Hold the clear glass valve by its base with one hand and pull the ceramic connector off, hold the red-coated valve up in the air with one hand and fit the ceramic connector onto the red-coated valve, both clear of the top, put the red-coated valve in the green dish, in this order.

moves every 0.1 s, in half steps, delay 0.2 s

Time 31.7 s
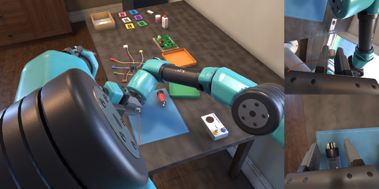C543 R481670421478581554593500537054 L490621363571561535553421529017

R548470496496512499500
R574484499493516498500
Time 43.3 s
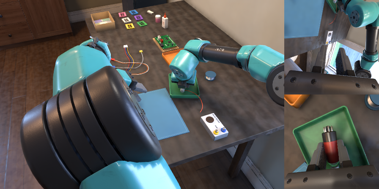C543 R536673444514586548596500472027 L493624381569561539556421525024

hold
hold
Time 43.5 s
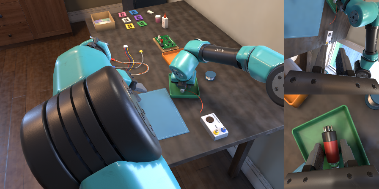C543 R536673444514586548596500472046 L493624381569561539556421525024

hold
hold
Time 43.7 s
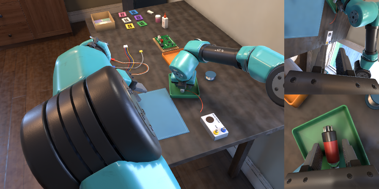C543 R536673444514586548596500472046 L493624381569561539556421525024

R499490498
R499478498
R498456494
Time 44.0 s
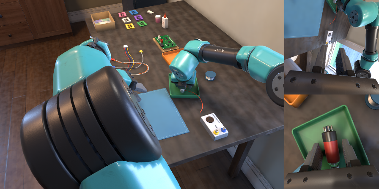C543 R536673444514586548596500472046 L493624381569561539556421525024

R497442490
R496424485
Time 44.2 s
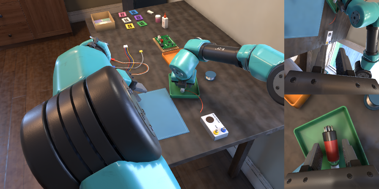C543 R536670444514586548596500472046 L493624381569561539556421525024

R494416479
R492410475
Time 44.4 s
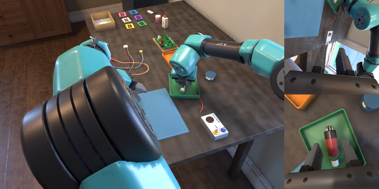C543 R536663443514586548596500472046 L493624381569561539556421525024

R493416475
R494434479
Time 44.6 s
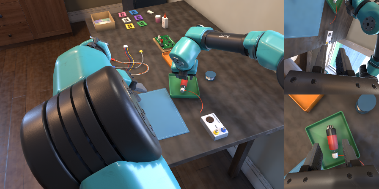C543 R535653440514586549596500472046 L493624381569561539556421525024

R496458486
R498482494
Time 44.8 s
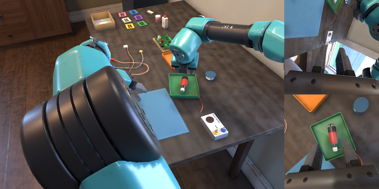C543 R535644437514586549596500472046 L493624381569561539556421525024

hold
hold
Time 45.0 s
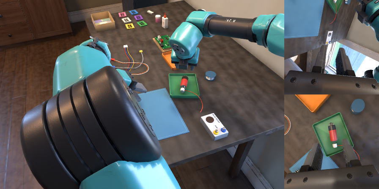C543 R534640436514586548596500472046 L493624381569561539556421525024

hold
hold
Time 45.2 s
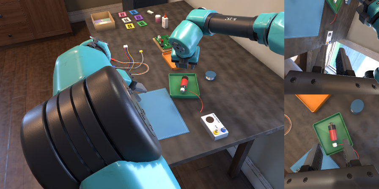C543 R534640436514586548596500472046 L493624381569561539556421525024

hold
hold
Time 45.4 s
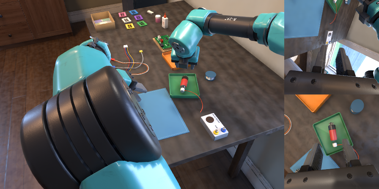C543 R534640436514586548596500472046 L493624381569561539556421525024

hold
hold
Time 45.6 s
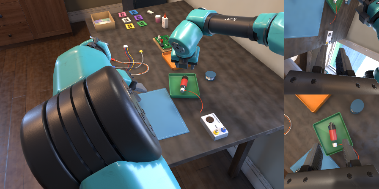C543 R534640436514586548596500472046 L493624381569561539556421525024

hold
hold
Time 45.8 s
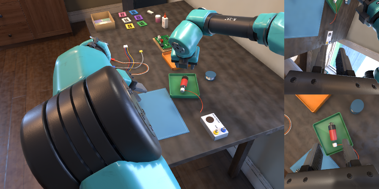C543 R534640436514586548596500472046 L493624381569561539556421525024

done
